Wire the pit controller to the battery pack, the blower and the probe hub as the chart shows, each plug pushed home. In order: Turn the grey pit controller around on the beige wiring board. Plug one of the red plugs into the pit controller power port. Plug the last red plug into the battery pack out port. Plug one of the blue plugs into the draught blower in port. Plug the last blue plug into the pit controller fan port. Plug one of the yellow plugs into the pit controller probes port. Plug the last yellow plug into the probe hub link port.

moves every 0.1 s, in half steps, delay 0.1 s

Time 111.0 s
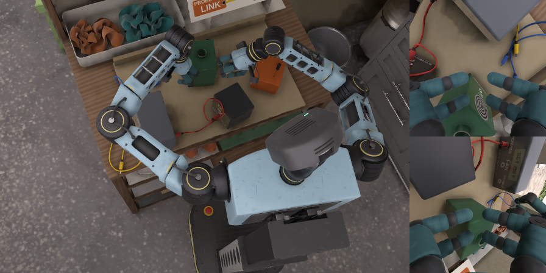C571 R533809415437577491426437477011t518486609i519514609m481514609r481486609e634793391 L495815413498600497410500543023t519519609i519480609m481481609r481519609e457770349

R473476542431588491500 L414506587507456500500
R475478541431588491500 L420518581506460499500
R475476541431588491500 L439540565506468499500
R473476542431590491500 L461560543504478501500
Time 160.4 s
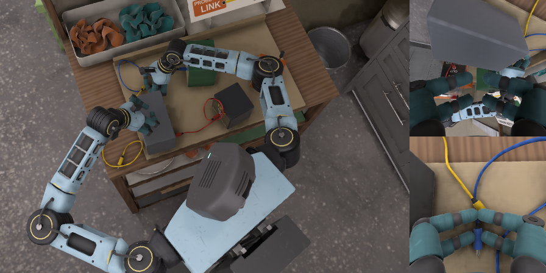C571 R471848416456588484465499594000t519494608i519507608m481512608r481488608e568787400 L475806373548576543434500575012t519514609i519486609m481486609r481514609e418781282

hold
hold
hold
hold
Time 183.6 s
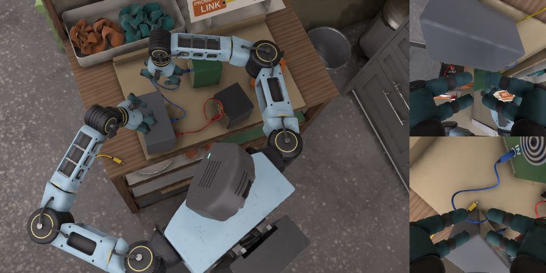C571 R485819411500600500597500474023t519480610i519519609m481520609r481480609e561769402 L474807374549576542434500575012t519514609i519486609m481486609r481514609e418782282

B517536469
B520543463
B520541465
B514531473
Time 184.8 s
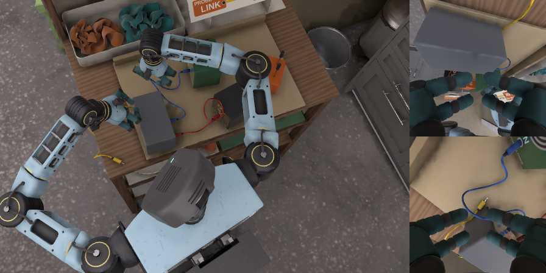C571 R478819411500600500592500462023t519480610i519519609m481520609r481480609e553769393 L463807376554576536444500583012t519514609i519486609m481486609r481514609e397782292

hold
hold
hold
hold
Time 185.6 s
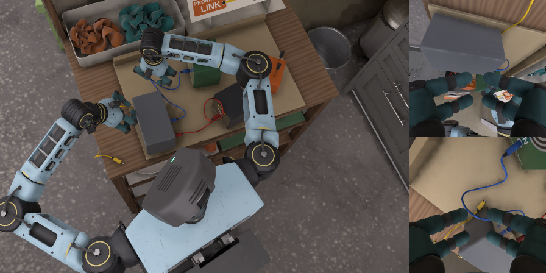C571 R479819411500600500593500463023t519480610i519519609m481520609r481480609e553769393 L460806373553576537444500583012t519514609i519486609m481486609r481514609e395782289

R459466433500456500500 L400480413500494500500
R444480408500438500500 L398480410500494500500
R432494389500426500500 L398480410
R429498384500420500500 L398480410497496499500
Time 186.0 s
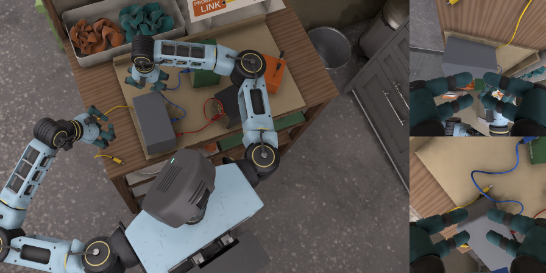C571 R471814400500600500599500489023t519480610i519519609m481520609r481480609e549767393 L443802359552576539440499580012t519514609i519486609m481486609r481514609e389780271

R431500383500420500500 L396480411497496499500
R432500385498420501500 L398480410498494501500
R432500385498420501500 L399480412498494501500
R432498385498420501500 L399478412498494501500
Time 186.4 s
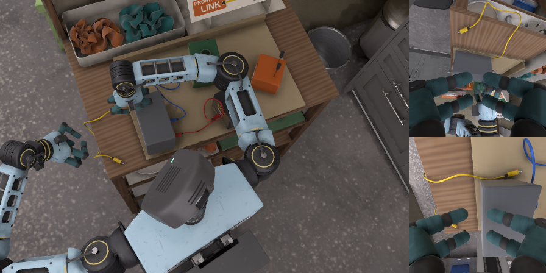C571 R457815377501600500591499542023t519480610i519519609m481520609r481480609e532767389 L423799342550576541437499578012t519514609i519486609m481486609r481514609e389774245

R432498385498420501500 L401478415
R433502386498422501500 L408480418500496500500
R439516397499428503500 L427484434500496500500
R447536410499438503500 L449488451
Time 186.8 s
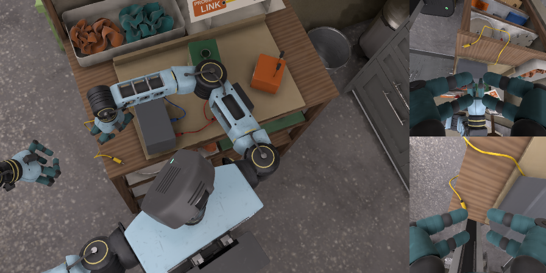C571 R447815360501600500566499575023t519480610i519519609m481520609r481480609e521767384 L408796330549576542435499576012t519514609i519486609m481486609r481514609e392769234

R465558439499458503500 L473494475
R482574467498476501500
R493580488499490503500
R501582497 L503498501498500501500
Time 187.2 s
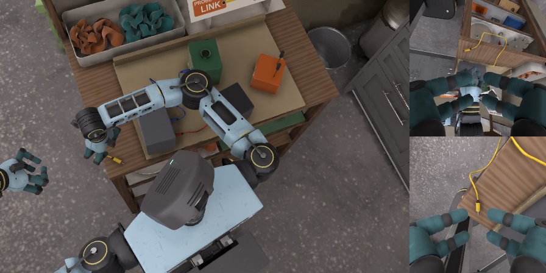C571 R440825350501600500546499589023t519480610i519519609m481520609r481480609e511770378 L403795325549576543435500576012t519514609i519486609m481486609r481514609e395767229

R504578500
R504568500
R504546500
hold
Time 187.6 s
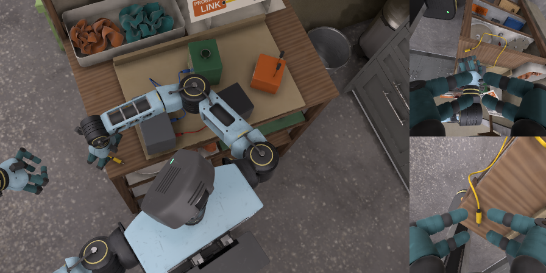C571 R440839350500600500545500589023t519480610i519519609m481520609r481480609e511777377 L403795325549577542435500576012t519514609i519486609m481486609r481514609e394767229

R503506501
L504498500
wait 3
R504496500 L504498500
L506498501
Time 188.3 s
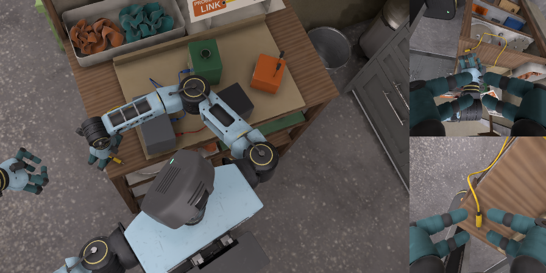C571 R440840350500600500545500589023t519480610i519519609m481520609r481480609e512778377 L403795325549577542435500576012t519514609i519486609m481486609r481514609e394767229

hold
hold
hold
R509524499
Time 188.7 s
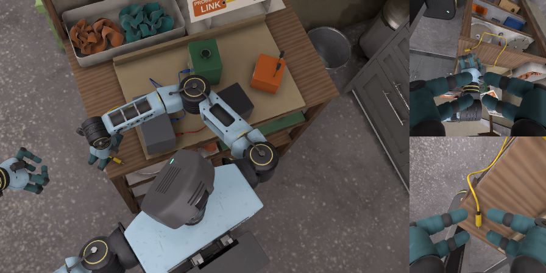C571 R440839350500600500545500589023t519480610i519519609m481520609r481480609e512778377 L403795325549577542435500576012t519514609i519486609m481486609r481514609e394767229

R513550499
R513568499500502500500
R509566499
R504552500
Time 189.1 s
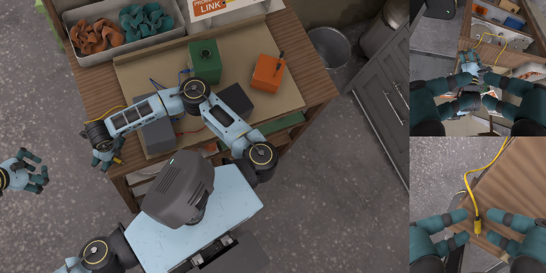C571 R442847350500600500546500589023t519480610i519519609m481520609r481480609e512781377 L403795325549577542435500576012t519514609i519486609m481486609r481514609e394767229

R503536498500500500500
R503520498
hold
hold
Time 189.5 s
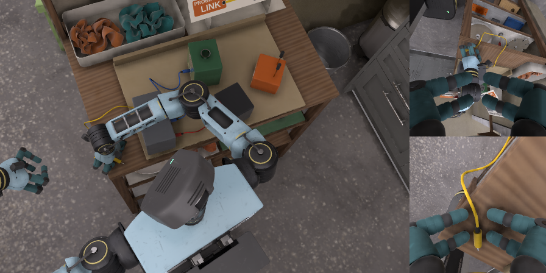C571 R442853350500600500546500589023t519481609i519519609m481520609r481480609e512784376 L403795325549577542435500576012t519514609i519486609m481486609r481514609e394767229

L504500500
hold
Rt500505500i500495500m500495500r500505500
hold
Rt500505500
R503502501t500505500i500495500m500495500r500505500
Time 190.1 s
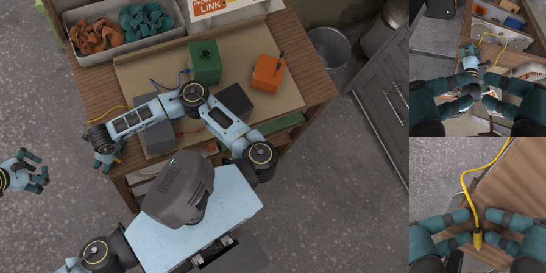C571 R442854350500600500546500589016t519484609i519516609m481517609r481483609e512784376 L403795325549577542435500576012t519514609i519486609m481486609r481514609e394767229

Rt500505500i500495500m500495500r500505500
hold
Rt500504501i500496501m500501501r500499501
Rt500504501i500496501
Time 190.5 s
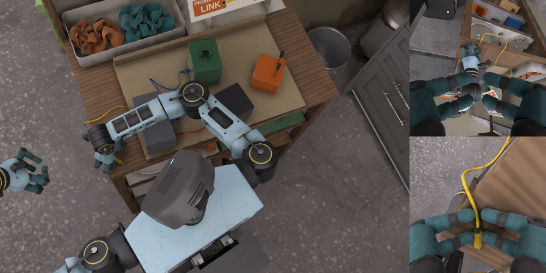C571 R442854350500600500546500589005t519490609i519511609m481513609r481488609e512784376 L403795325549577542435500576012t519514609i519486609m481486609r481514609e394767229

Rt500505500i500495500
Rt500505500i500495500
Rt500503500i500495500
Rt500501498i500497498m500497498r500503498
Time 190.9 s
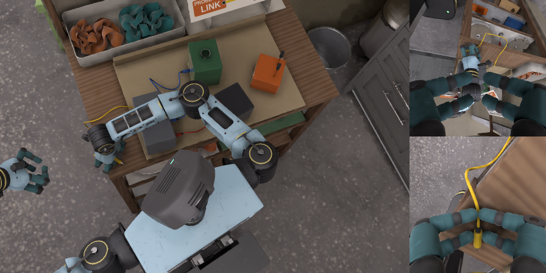C571 R442853350500600500546500589000t519493609i519509609m481514609r481487609e512784376 L403795325549577542435500576012t519514609i519486609m481486609r481514609e394767229

Rt500503497i500494496m500494497r500506497
Rt500504496i500493495m500493496r500507496
hold
Ri500494496
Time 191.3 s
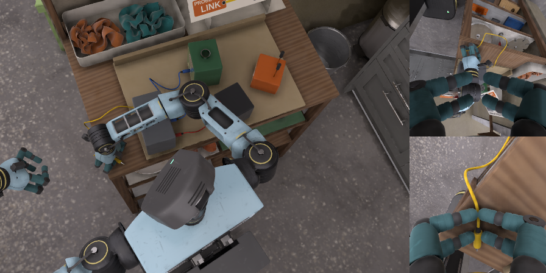C571 R442854350500600500546500589000t519493609i519508609m481512608r481488608e512784376 L403795325549577542435500576012t519514609i519486609m481486609r481514609e394767229

hold
hold
R502494499
R502484499
R502470499
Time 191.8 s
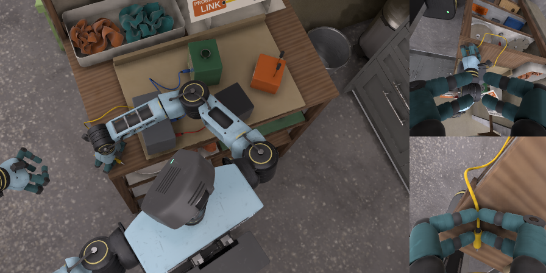C571 R442853350500600500546500589000t519493609i519508609m481512608r481489608e512784376 L403795325549577542435500576012t519514609i519486609m481486609r481514609e394767229

R504458500
R504454500
R503454501
R502468499
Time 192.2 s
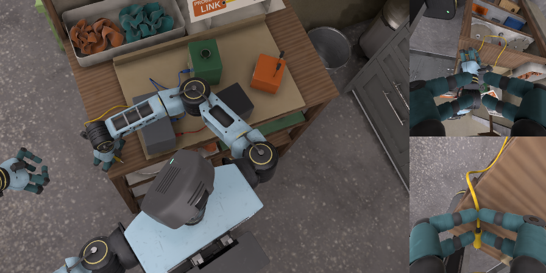C571 R442846350500600500546500589000t519493609i519508609m481512608r481489608e513781377 L403795325549577542435500576012t519514609i519486609m481486609r481514609e394767229

hold
hold
hold
hold
R504470500t500506496i500491494m500492495r500508495
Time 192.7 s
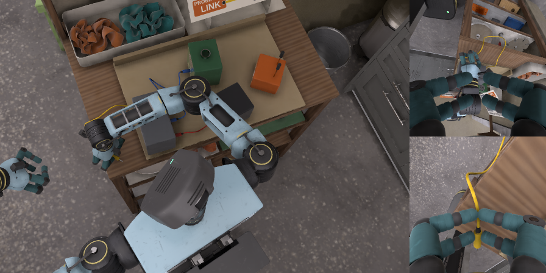C571 R442844350500600500546500589000t519493609i519508609m481512608r481489608e512780377 L403795325549577542435500576012t519514609i519486609m481486609r481514609e394767229

R504438500t500508494i500488491m500489492r500511492
R503408501
R503396501m500489492r500511492
R508392505500506500500i500489491
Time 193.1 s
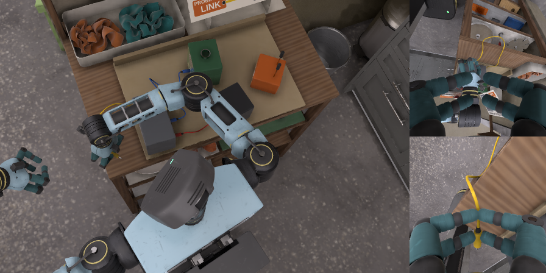C571 R442833350500600500546500589000t519494608i519507608m481511608r481489608e513776378 L403795325549576542435500576012t519514609i519486609m481486609r481514609e394767229

R518398510500516500500
R536420525499538498500
R554446542499558498500
R566472554499572498500
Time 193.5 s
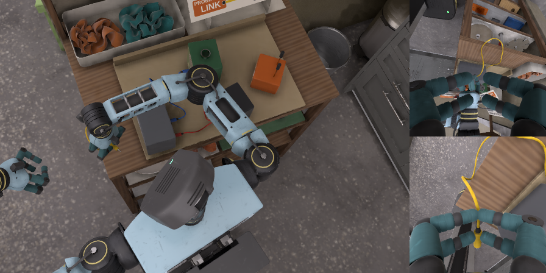C571 R445817352500600500557500582000t519494608i519507608m481511608r481489608e515768381 L403795325549576542435500576012t519514609i519486609m481486609r481514609e394767229

R571488558500578500500 L507498503
R573498558501580497500 L521500515
R573500558501580497500 L543504532
R572502557501578497500 L569510556
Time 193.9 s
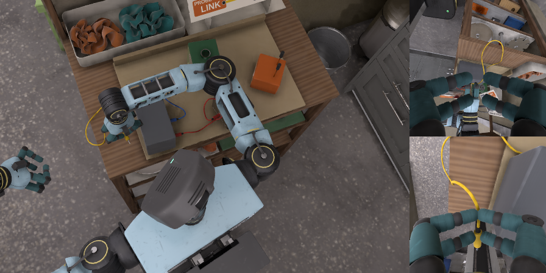C571 R456815362500600500587500549000t519494608i519507608m481511608r481489608e527767387 L405795327549576542435500576012t519514609i519486609m481486609r481514609e394767229

R573502558499578498500 L592512573
R573502558499580498500 L602514583e473534582
R573500558500580500500 L609514586e476530595
R572500557502580499500 L609514586e481530603
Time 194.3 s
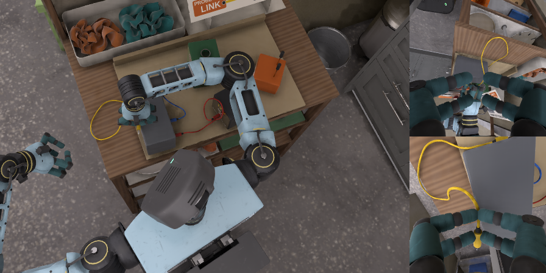C571 R468815372500600500600500504000t519494608i519506608m481511608r481489608e541767392 L419798339549577542435500576012t519514609i519486609m481486609r481514609e390772240

R572498557502578499500 L610512587
R572498557499578498500 L610512587
R572500557499578498500t500507495 L610514587
R572500557499578498500 L610514587
